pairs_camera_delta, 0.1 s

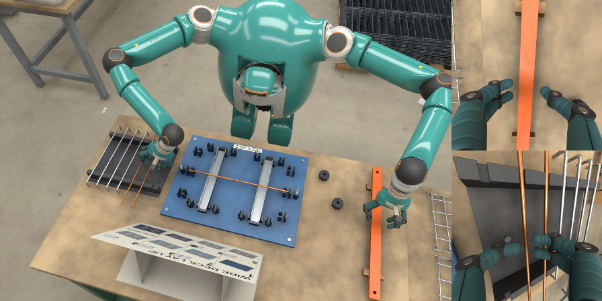R -270 46 1218, -45 40 80, -85 -46 -25, 16, tips 0 -17 129, 12 16 130, -12 16 131. L 480 216 1031, 0 69 72, -96 -20 18, 44, tips 0 31 145, 12 -30 147, -12 -30 147. Base. Camera 1045, -4 -57 -82

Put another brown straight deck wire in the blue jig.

R: position x=-2 y=+1 z=+3 rotation rx=-0.1 ry=+0.0 rz=+0.0 grip=-9 thumb thumb_x=+0 thumb_y=+5 thumb_z=+0 index index_x=+0 index_y=-5 index_z=+0 middle middle_x=+0 middle_y=-5 middle_z=+0 | L: position x=+0 y=+0 z=+0 grip=+1 thumb thumb_x=+0 thumb_y=+0 thumb_z=+0 index index_x=+0 index_y=+0 index_z=+0 middle middle_x=+0 middle_y=+0 middle_z=+0
